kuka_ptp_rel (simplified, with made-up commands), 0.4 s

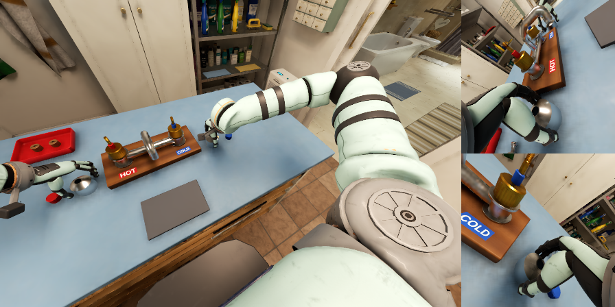R joints 89 71 -90 121 69 -77 112, 514 -209 30, -1 1 -100, 99 -11 -1, 59, tips 13 4 105, 19 76 106, 5 75 105. L joints 87 76 -91 109 103 -37 7, 514 202 28, 0 0 -100, -62 78 1, 60, tips 13 -3 104, 20 -75 105, 5 -76 105. Torso joints 212. Base. Camera 149 -41 466, 49 -36 -79, -49 -87 8

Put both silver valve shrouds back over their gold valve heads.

R: PTP_REL {A1 -0.45, A2 -0.30, A3 -0.10, A4 -0.28, A5 -0.61, A6 0.21, A7 0.13}
R: GRIP(56.2)
R: SET_thumb({thumb_x 0.1, thumb_y -2.3, thumb_z -1.0})
R: SET_index({index_x 0.0, index_y 1.2, index_z -0.2})
R: SET_middle({middle_x 0.5, middle_y 1.1, middle_z 0.0})
L: PTP_REL {A1 -0.32, A2 -0.30, A3 -0.07, A4 -0.25, A5 -0.39, A6 0.31, A7 -0.02}
L: GRIP(60.5)
